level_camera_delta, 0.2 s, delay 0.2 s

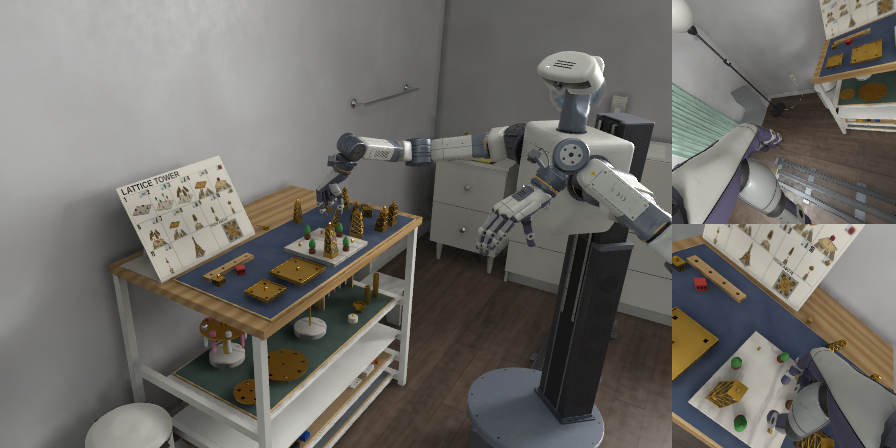R -6 668 1647, 20 95 -23, -84 28 46, 25, tips 15 19 124, 15 74 126, 7 44 74, -10 40 66, -21 39 59. L 374 507 1076, 0 100 0, 98 0 19, 96, tips 15 12 123, 21 -106 124, 4 -106 125, -13 -107 122, -28 -104 102. Base. Camera 806, 0 40 92, 100 -1 0

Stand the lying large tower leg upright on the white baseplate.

R536507602490482511501t500499500i500500500m500500500r500500500l500500500 L500500500500500500500 B500500500
